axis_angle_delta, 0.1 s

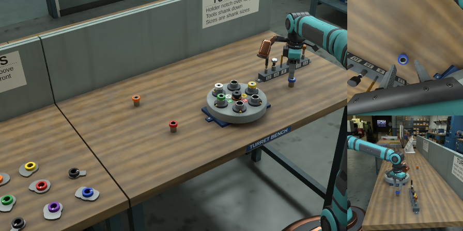R 615 -179 73, 1 1 -100, -76 65 0, 48. Base. Camera -675 1038 1102, 72 -37 -59, -47 -88 -3

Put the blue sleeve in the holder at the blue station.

position: 0.0 -0.9 -0.9; rotation: -0.83 0.07 0.55 0.8
base: 0.0 0.0 0.0
